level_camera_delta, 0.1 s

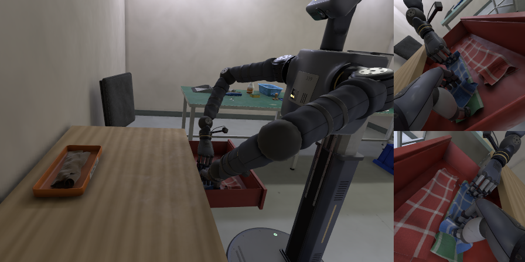R 105 575 1013, 0 100 -2, 11 -2 -99, 3, tips 15 32 126, 21 50 126, 4 50 127, -13 47 122, -28 49 109. L 119 577 839, -2 99 17, 10 17 -98, 58, tips 15 -11 125, 21 -84 125, 4 -84 125, -13 -84 122, -28 -86 109. Base. Camera 1279, 3 36 93, 100 -9 0

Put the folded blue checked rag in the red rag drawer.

R500501500500500500497t501524492i499492497m501493497r500500499l500500500 L500502500500500500501t500501500i500500500m500500500r500501500l500500500 B500500500
